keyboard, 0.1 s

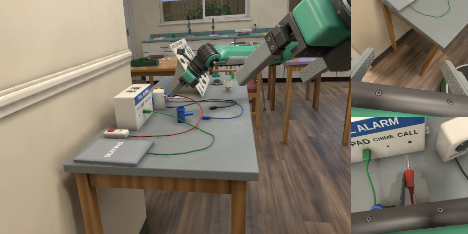R -30 287 1159, -70 70 14, 19 0 98, 15. L 139 83 410, -41 63 66, 89 11 44, 110. Base. Camera 384, -2 32 95, 100 6 0

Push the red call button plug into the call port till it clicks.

R> a10 f12 w3 x15
